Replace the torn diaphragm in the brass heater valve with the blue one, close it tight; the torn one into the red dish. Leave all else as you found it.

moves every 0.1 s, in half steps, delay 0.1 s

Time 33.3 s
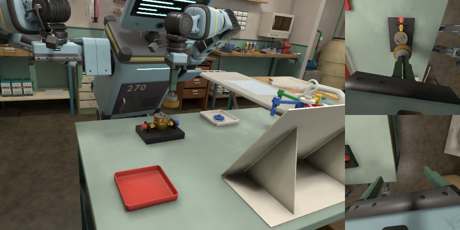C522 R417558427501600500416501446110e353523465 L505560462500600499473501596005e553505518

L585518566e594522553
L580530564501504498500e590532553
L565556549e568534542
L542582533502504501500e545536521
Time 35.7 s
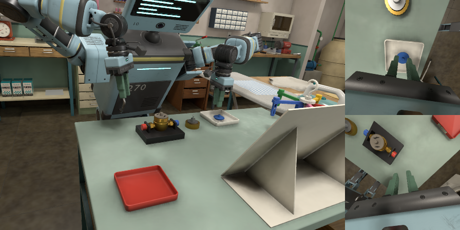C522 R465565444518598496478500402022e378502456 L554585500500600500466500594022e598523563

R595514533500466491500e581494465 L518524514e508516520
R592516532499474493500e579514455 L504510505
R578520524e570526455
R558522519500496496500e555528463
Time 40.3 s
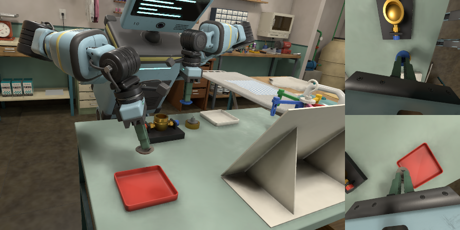C522 R488580389533594502505501400009e404527431 L515572469500600500477500597009e572513525

R492532424 L420496436
R494530450 L426502442500502500500
R498514479 L439504453498502499500
L461504471
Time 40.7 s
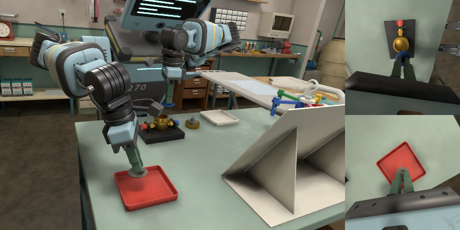C522 R486586374534594502505501400009e413534429 L499572456500600501481499598009e554515512

L483502489
hold
hold
hold
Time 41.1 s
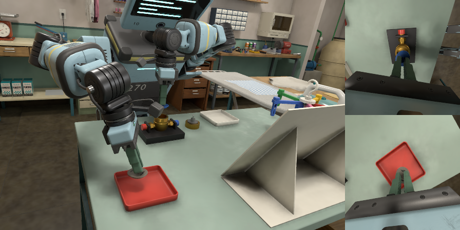C522 R486586374534594502505500400009e413534429 L495572454500600500481500598009e548516509

R500500500
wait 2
R528508512 L502520501
R553520520 L501540503
R550536517 L501540503
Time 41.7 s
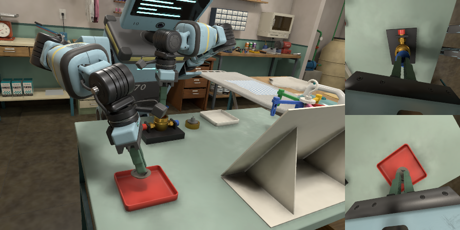C522 R490587376534594502505500400009e414534429 L495575454500600500481500598009e549517508

R530546507 L500528500
R515542501 L498524499
R509532500 L500522500
R506516501 L502512501
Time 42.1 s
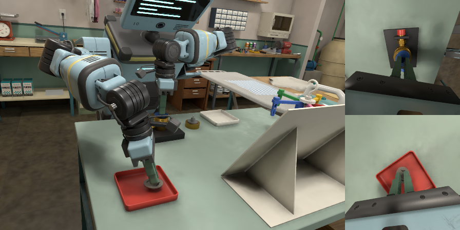C522 R496596378534594502505500400009e420537428 L495581454500600500481500598009e550520507

R502506501
hold
hold
R498502499500500500521 L500506500502500501513
hold
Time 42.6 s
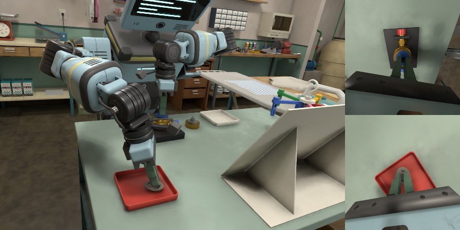C522 R497597378534594502505500400009e420538428 L496582454500600500481500598009e550520507

hold
hold
R500482500 L506488505
R498454499 L520470515
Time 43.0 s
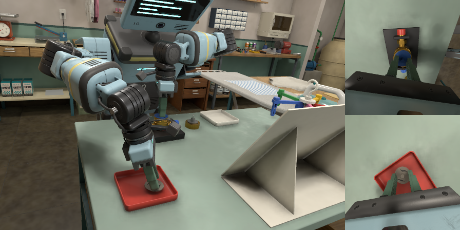C522 R497598378534594502505500400030e420538428 L496583454500600500481499598022e550521507

R489430503 L540466532
R478418509 L563480548500502500500
R457430518501500503500 L576494557500504500500
R434456531500500509500 L579500561500506500500
